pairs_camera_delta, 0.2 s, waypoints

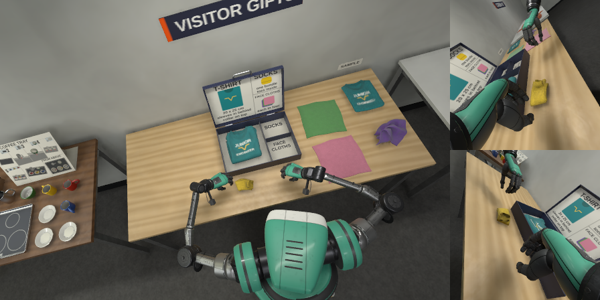R 344 153 1418, -2 38 93, -88 -45 16, 23, tips 15 28 124, 21 66 125, 4 66 126, -13 66 122, -28 68 109. L 12 202 1451, 31 35 89, -79 61 3, 29, tips 15 -25 124, 21 -69 125, 4 -69 125, -13 -69 122, -27 -72 109. Base. Camera 2270, -16 -46 -87

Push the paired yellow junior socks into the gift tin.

R: position x=+7 y=-3 z=-5 rotation rx=+0.1 ry=+0.4 rz=+0.8 grip=+1 thumb thumb_x=+0 thumb_y=+0 thumb_z=+0 index index_x=+0 index_y=+1 index_z=+0 middle middle_x=+0 middle_y=+1 middle_z=+0 ring ring_x=+0 ring_y=+0 ring_z=+0 little little_x=+0 little_y=+0 little_z=+0 | L: position x=+9 y=-2 z=+0 rotation rx=-1.2 ry=-2.1 rz=-3.5 grip=+49 thumb thumb_x=+0 thumb_y=+26 thumb_z=+0 index index_x=+0 index_y=-25 index_z=+0 middle middle_x=+0 middle_y=-25 middle_z=+0 ring ring_x=+0 ring_y=-25 ring_z=+0 little little_x=+0 little_y=-24 little_z=-3 | base forward=-1 left=+0 turn_left=+0.0
